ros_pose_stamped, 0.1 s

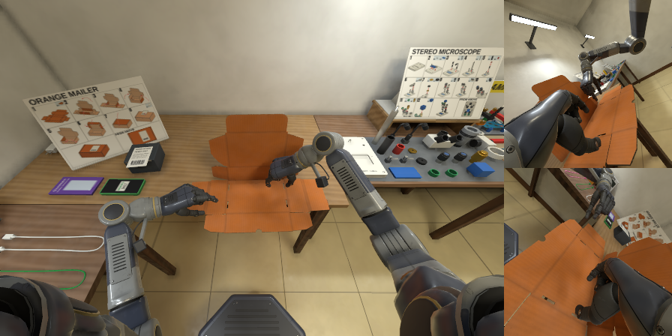R 508 -97 826, 14 0 -99, -1 100 0, 34, tips 15 13 124, 15 81 125, 6 43 74, -10 40 66, -21 39 60. L 410 144 842, 26 -60 -76, -30 70 -65, 35, tips 15 -12 125, 15 -81 125, 6 -43 74, -10 -40 66, -21 -39 59. Base. Head 0 48. Camera 112 1 1361, 67 0 -75, 0 -100 0
right_pose: {position: {x: 0.5085, y: -0.0972, z: 0.8261}, orientation: {x: -0.005, y: 0.998, z: 0.002, w: 0.068}}
right_gripper: {position: 0.0343}
right_thumb: {thumb_x: 0.0149, thumb_y: 0.0128, thumb_z: 0.1240}
right_index: {index_x: 0.0148, index_y: 0.0808, index_z: 0.1253}
right_middle: {middle_x: 0.0061, middle_y: 0.0434, middle_z: 0.0745}
right_ring: {ring_x: -0.0097, ring_y: 0.0401, ring_z: 0.0662}
right_little: {little_x: -0.0213, little_y: 0.0390, little_z: 0.0597}
left_pose: {position: {x: 0.4097, y: 0.1436, z: 0.8418}, orientation: {x: -0.188, y: 0.918, z: -0.340, w: 0.072}}
left_gripper: {position: 0.0345}
left_thumb: {thumb_x: 0.0147, thumb_y: -0.0125, thumb_z: 0.1246}
left_index: {index_x: 0.0152, index_y: -0.0808, index_z: 0.1255}
left_middle: {middle_x: 0.0063, middle_y: -0.0432, middle_z: 0.0744}
left_ring: {ring_x: -0.0101, ring_y: -0.0401, ring_z: 0.0663}
left_little: {little_x: -0.0211, little_y: -0.0393, little_z: 0.0594}
base: {forward: 0.0000, left: 0.0000, turn_left: 0.000}
head: {pan: -0.001, tilt: 0.838}

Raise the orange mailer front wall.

right_pose: {position: {x: 0.5128, y: -0.0912, z: 0.8005}, orientation: {x: -0.014, y: 0.997, z: 0.000, w: 0.071}}
right_gripper: {position: 0.0345}
right_thumb: {thumb_x: 0.0150, thumb_y: 0.0126, thumb_z: 0.1240}
right_index: {index_x: 0.0149, index_y: 0.0810, index_z: 0.1253}
right_middle: {middle_x: 0.0061, middle_y: 0.0438, middle_z: 0.0745}
right_ring: {ring_x: -0.0102, ring_y: 0.0402, ring_z: 0.0663}
right_little: {little_x: -0.0206, little_y: 0.0391, little_z: 0.0599}
left_pose: {position: {x: 0.3737, y: 0.1118, z: 0.8297}, orientation: {x: -0.189, y: 0.888, z: -0.411, w: 0.088}}
left_gripper: {position: 0.0342}
left_thumb: {thumb_x: 0.0149, thumb_y: -0.0126, thumb_z: 0.1247}
left_index: {index_x: 0.0151, index_y: -0.0809, index_z: 0.1255}
left_middle: {middle_x: 0.0063, middle_y: -0.0432, middle_z: 0.0745}
left_ring: {ring_x: -0.0101, ring_y: -0.0402, ring_z: 0.0664}
left_little: {little_x: -0.0214, little_y: -0.0394, little_z: 0.0590}
head: {pan: 0.001, tilt: 0.839}
